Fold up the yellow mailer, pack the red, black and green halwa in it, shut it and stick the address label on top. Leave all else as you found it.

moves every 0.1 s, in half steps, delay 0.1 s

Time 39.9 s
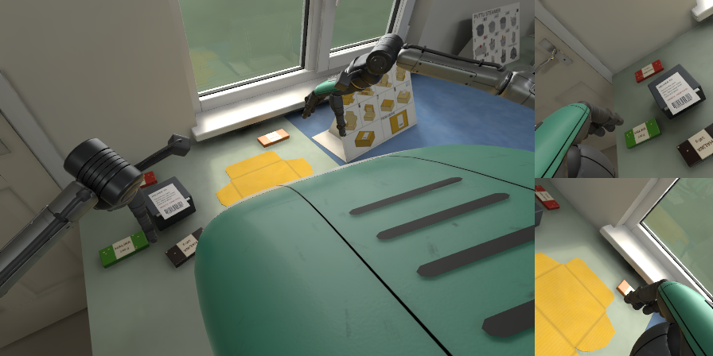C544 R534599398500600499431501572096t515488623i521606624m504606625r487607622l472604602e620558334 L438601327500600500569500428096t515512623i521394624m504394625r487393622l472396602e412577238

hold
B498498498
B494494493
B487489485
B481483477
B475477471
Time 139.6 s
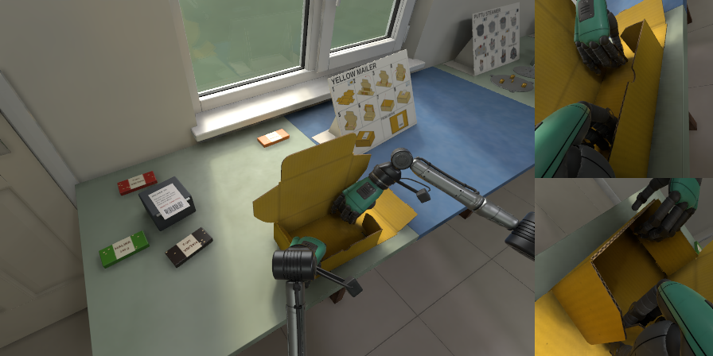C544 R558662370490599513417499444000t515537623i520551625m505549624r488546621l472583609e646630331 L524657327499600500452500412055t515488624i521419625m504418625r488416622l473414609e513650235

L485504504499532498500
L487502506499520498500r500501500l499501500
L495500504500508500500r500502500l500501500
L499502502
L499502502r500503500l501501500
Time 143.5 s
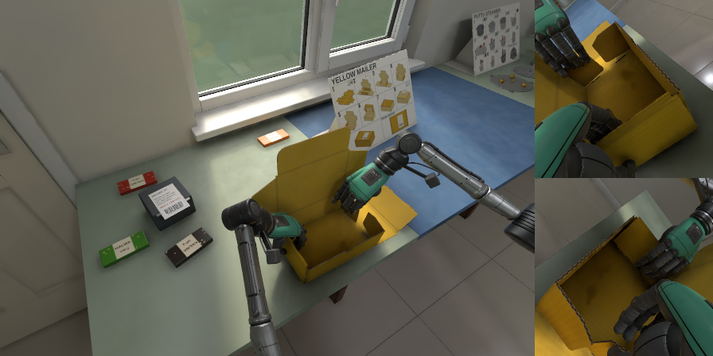C544 R558645368491599513417500444024t515525624i520565625m505562624r488560622l472591609e645625334 L511659343500600500412500453020t516455621i521421625m504420625r488419621l473418609e505633258

R505434451482506509500i501505500r500506500l500501500 Lt503483492i500517497m500509498r500504500l500502500
R507446436476508511500t500501500r500505500l500501500 Lt502488495i500517497m500509498r500504500l500502500
R506454424474508511500l500498501 Li500516497m500508498r500504500l500502500
R506460415474508511500l500497501 Li499516497m500507498r500504500l500502500
R506464417477508513500 Lt501489495m500507498r500504500l500502500
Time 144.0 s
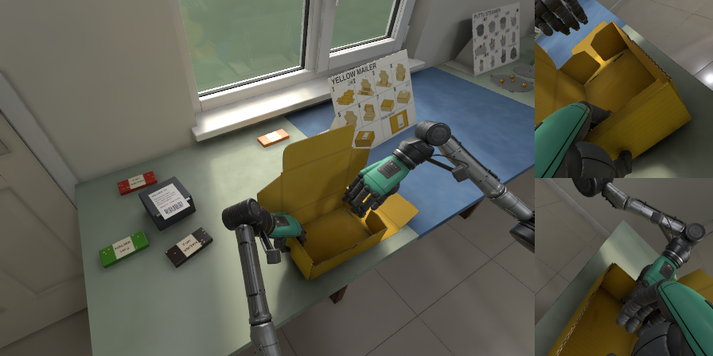C544 R559630350482598495414482451032t515523624i521570625m505570625r488570622l472590609e650629332 L511659344500600500412500453009t516450619i521426625m504425624r488425621l473421609e505633258

R504476447484506509500l500497500 Lt501488495r500503500l500502500
R503492481l500495500 Lr500504500l500502500
Rl500497500 Lt502486494i500515496l500502500
Rl500495500 Lm500507498l500502500
Rl500496500 Lr500504499
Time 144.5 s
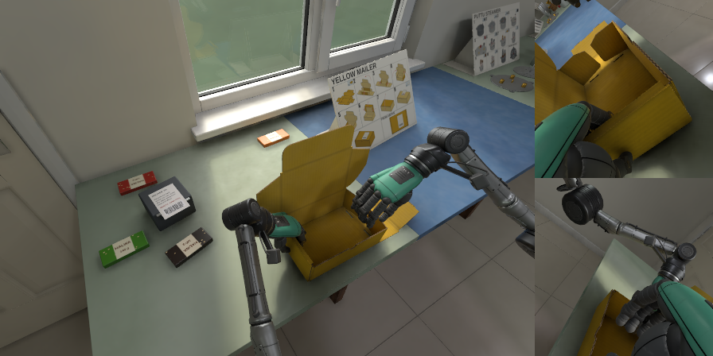C544 R560628343478597489414476455031t515523624i521570625m505570625r488570622l472585609e652631330 L511659344500600500412500453008t516450620i521427625m504427624r487427622l473424609e505633258

Rl500496500 Li499515496l499502500
Rl500495500
Rt504502500i501504501m499501501 Ll500502500
Rt527514498i502524500m499514504r499506501l500498500
Rt547535486i504551490m499539503r498526501l497508499 Ll500502500
Rt548553469i505561477m500568487r497548495l493523493
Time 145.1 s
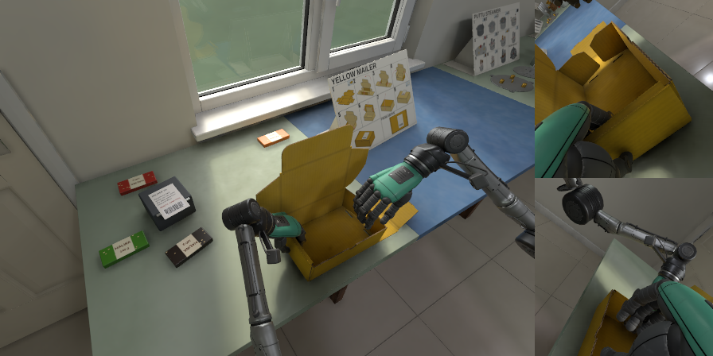C544 R560628343478597489414476455039t541535623i523593625m503585629r487578623l472579609e652631330 L511659344500600500411500453007t516450620i521428625m504427624r487428621l473427609e505633258

Rt523562457i504545477m501565476r496558483l490533486
Rt495552460i502523484m501544476r497544480l491535479
Rt485531477i501509492r498524485l494523483 Lt501487494i500515496m500506499r501504499
Rt489511492i500506493m500507493r499510491
Rt494503499i500504495m500503496r499508492l499504495
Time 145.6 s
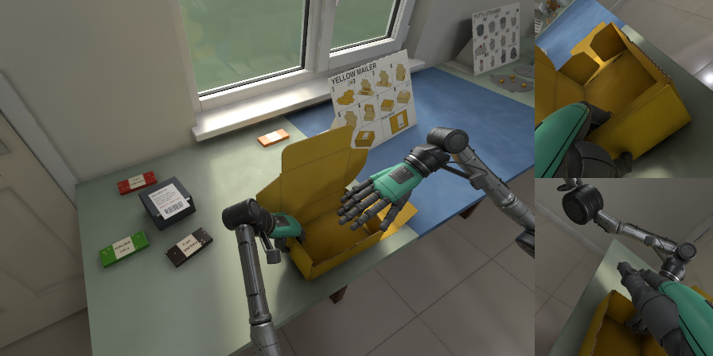C544 R560628343478597489414476455029t558603575i527640600m504652604r483639603l460621588e652631330 L511659344500600500411500453007t516450621i521428625m504428624r488428621l472428609e505633258

R485514490498498501500t498501500 Lt501490496i500513497m500505499r500503499
R459540470495498504500r500504496 Lt500492497i500511497m500504498r500502499
R438562455493498506500m500503497 Lt500493498i500510498m500503499
R430568451491496507500 Li500509498r500501500l500501500
R431568453492496508500m500503497 Lt501492497i500508498m500502500
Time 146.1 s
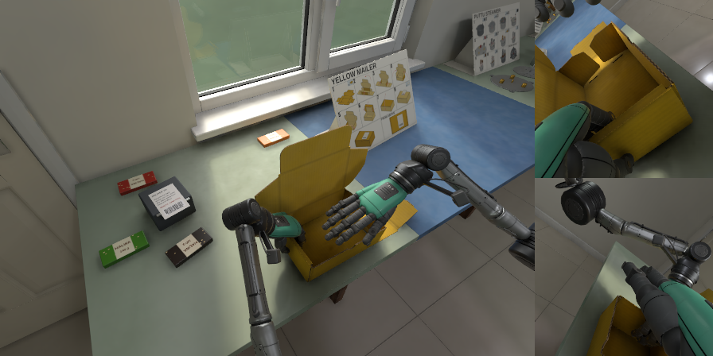C544 R549638335476596484416471455030t556604575i527643597m504653603r482645597l460623585e647637326 L511659344500600500412500453008t515453622i521430625m504429624r488429620l472428609e505633258

R431566453492498508500m500502498 Lt501490497m500503500
R431564453493498506500 Ll500501500
R429562451495498505500 Lt501491497i499508498
R430562457 Ll500501500
R438564463m500499500 Ll500501500
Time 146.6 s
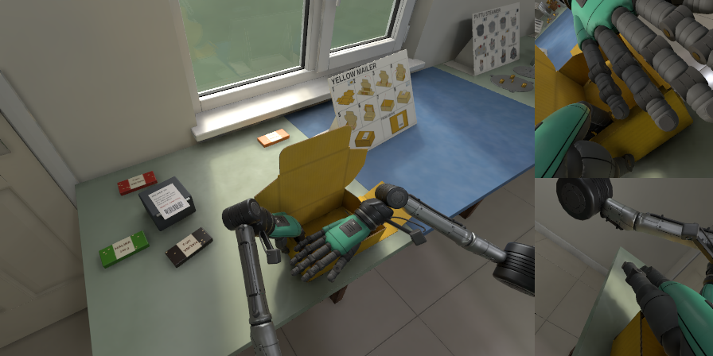C544 R530655323472593478418464455030t556604575i527643597m504655600r482645597l460623585e636643318 L511659343500600500412500453008t515452623i521429625m504429625r488429621l473429609e505633258

R456556475
R480538487m500499501
R497522497 Ll500501500
R502516499
R502520501
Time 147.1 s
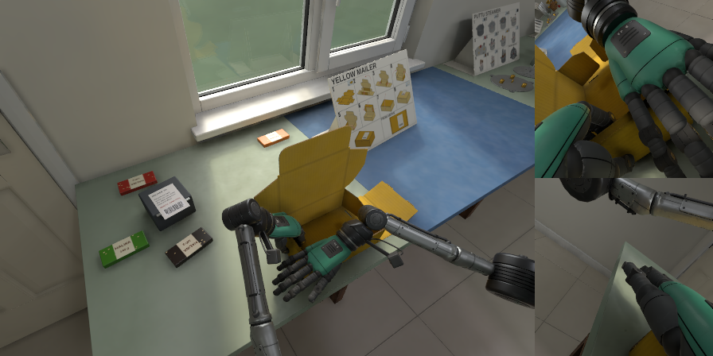C544 R524664320471593478418464455030t556604575i527643597m504654602r482645597l460623585e633645315 L511659343500600500412500453008t515453623i521429625m504429625r488429621l473430609e505633258

R502526499
R504532499
R504538499l501499501 Li500507499
R504540499 Lt502491496i500505499m500501500
Rl501499502 Ll500501500
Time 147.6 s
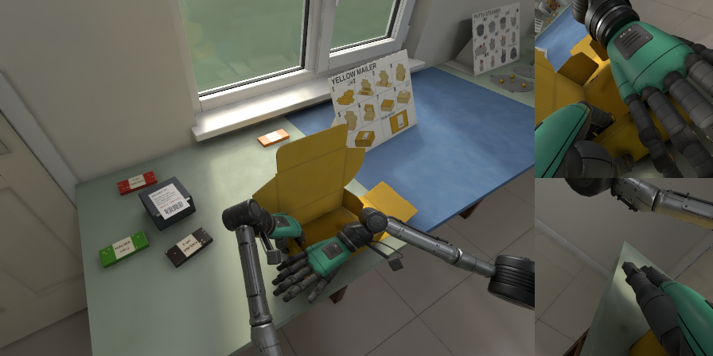C544 R524665320468593481419463454030t556604575i527643597m504654602r482645597l460623584e633646315 L511659343500600500412500453006t514452623i521432624m504431624r488430621l473430609e506633258

Rl500499502 Lt502490496
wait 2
R505536496 Lt502493497i500504499
R505538496 Lt502494498i500503499m500500499
R505540496 Li500502499r500500501
R505542496 Lt502495499i500502500m500499500
hold
R505544496 Lt502495498i500501500r500501500
R505546496
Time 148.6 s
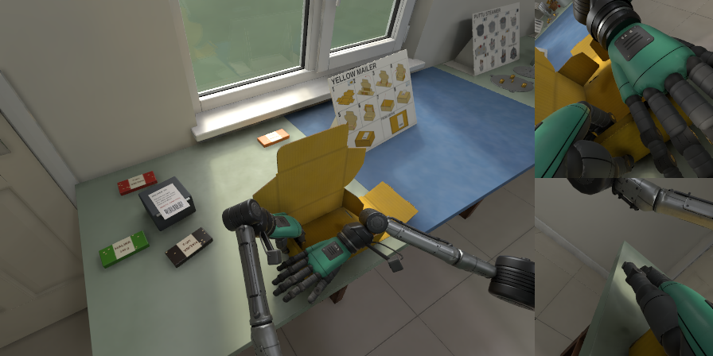C544 R524665320467593482420463454030t556604575i527643597m504654602r482645597l460623585e633646315 L511658343500600500412500453007t514453624i521431625m504430624r488430622l473431609e505633258

R507548496 Lt502495498
Lr500501500
hold
hold
R505536496 Lt503488496i500505499m500502500r500502500
R505524496r500499500 Lt504478489i500511497m500505499r500503499l500501500
